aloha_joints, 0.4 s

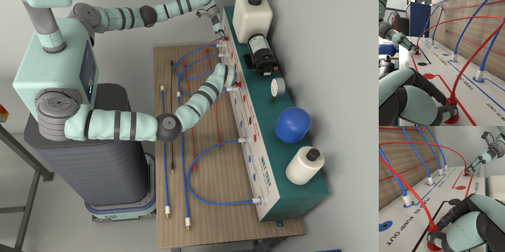R joints 77 20 -57 59 88 -53 -40, 632 57 207, 56 1 -83, -1 100 0, 0, tips 17 33 103, 14 51 105, 6 38 52. L joints 54 45 -7 48 114 -96 -86, 634 370 208, 59 -4 -80, 8 100 1, 0, tips 19 -32 104, 14 -49 105, 5 -38 53. Torso joints 294. Base. Camera 370 -695 1011, 5 57 -82, 100 -8 0
[0.947, 0.785, -0.117, 0.838, 1.990, -1.682, -1.497, 0.00, 0.019, -0.032, 0.104, 0.014, -0.049, 0.105, 0.005, -0.038, 0.053, 1.345, 0.349, -0.997, 1.029, 1.539, -0.925, -0.706, 0.00, 0.017, 0.033, 0.103, 0.014, 0.051, 0.105, 0.006, 0.038, 0.052, 0.294, 0.000, 0.000, 0.000]

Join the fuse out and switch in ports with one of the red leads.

[0.872, 0.813, -0.105, 0.979, 2.004, -1.670, -1.429, 0.00, 0.015, -0.050, 0.096, 0.017, -0.029, 0.097, 0.005, -0.038, 0.052, 1.330, 0.392, -1.015, 1.140, 1.483, -0.931, -0.601, 0.00, 0.015, 0.049, 0.097, 0.016, 0.034, 0.098, 0.006, 0.038, 0.052, 0.294, 0.001, 0.000, -0.001]
